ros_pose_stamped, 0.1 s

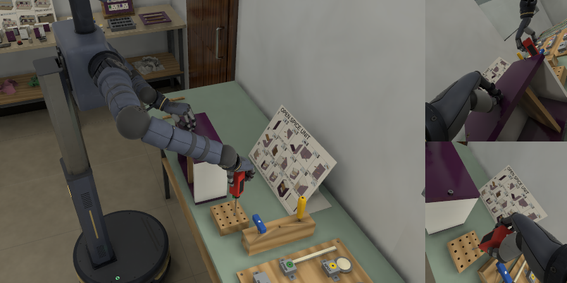R 371 -569 1101, -1 2 -100, 90 43 0, 36, tips 15 22 124, 21 72 125, 5 72 125, -13 71 121, -28 69 110. L 345 -235 1120, 35 -36 -86, -59 63 -50, 0, tips 14 -48 121, 24 -48 125, 6 -54 127, -10 -41 63, -21 -40 57. Base. Camera -183 -1413 2086, 37 69 -63, 88 -47 1
right_pose: {position: {x: 0.3709, y: -0.5685, z: 1.1007}, orientation: {x: -0.536, y: -0.844, z: -0.006, w: 0.012}}
right_gripper: {position: 0.0357}
right_thumb: {thumb_x: 0.0146, thumb_y: 0.0217, thumb_z: 0.1241}
right_index: {index_x: 0.0209, index_y: 0.0723, index_z: 0.1253}
right_middle: {middle_x: 0.0047, middle_y: 0.0724, middle_z: 0.1248}
right_ring: {ring_x: -0.0125, ring_y: 0.0705, ring_z: 0.1215}
right_little: {little_x: -0.0280, little_y: 0.0687, little_z: 0.1095}
left_pose: {position: {x: 0.3452, y: -0.2354, z: 1.1203}, orientation: {x: -0.354, y: 0.898, z: -0.241, w: 0.102}}
left_gripper: {position: 0.0000}
left_thumb: {thumb_x: 0.0135, thumb_y: -0.0479, thumb_z: 0.1210}
left_index: {index_x: 0.0240, index_y: -0.0483, index_z: 0.1251}
left_middle: {middle_x: 0.0063, middle_y: -0.0540, middle_z: 0.1267}
left_ring: {ring_x: -0.0095, ring_y: -0.0411, ring_z: 0.0630}
left_little: {little_x: -0.0212, little_y: -0.0397, little_z: 0.0570}
base: {forward: 0.0000, left: 0.0000, turn_left: 0.000}

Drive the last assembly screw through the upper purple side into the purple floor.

right_pose: {position: {x: 0.3702, y: -0.5684, z: 1.0983}, orientation: {x: -0.536, y: -0.844, z: -0.006, w: 0.013}}
right_gripper: {position: 0.0209}
right_thumb: {thumb_x: 0.0177, thumb_y: 0.0608, thumb_z: 0.1090}
right_index: {index_x: 0.0199, index_y: 0.0486, index_z: 0.1182}
right_middle: {middle_x: 0.0047, middle_y: 0.0598, middle_z: 0.1207}
right_ring: {ring_x: -0.0120, ring_y: 0.0639, ring_z: 0.1197}
right_little: {little_x: -0.0279, little_y: 0.0686, little_z: 0.1095}
left_pose: {position: {x: 0.3475, y: -0.2350, z: 1.1058}, orientation: {x: -0.357, y: 0.901, z: -0.228, w: 0.098}}
left_thumb: {thumb_x: 0.0159, thumb_y: -0.0467, thumb_z: 0.1218}
left_index: {index_x: 0.0221, index_y: -0.0442, index_z: 0.1231}
left_middle: {middle_x: 0.0064, middle_y: -0.0463, middle_z: 0.1232}
left_ring: {ring_x: -0.0096, ring_y: -0.0412, ring_z: 0.0632}
left_little: {little_x: -0.0209, little_y: -0.0397, little_z: 0.0570}
